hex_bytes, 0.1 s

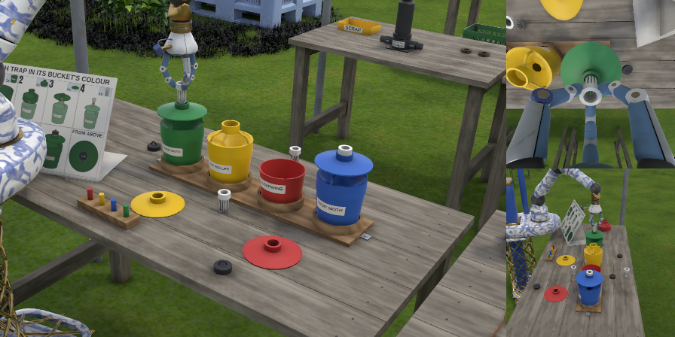R -176 607 1757, 1 100 -1, -40 1 92, 27, tips 0 -22 146, 19 11 146, -19 11 146. Base. Camera 875, 2 44 90, 100 -4 0

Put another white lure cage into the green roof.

7FE809860800800800EA5800800800800800800800800800800800800
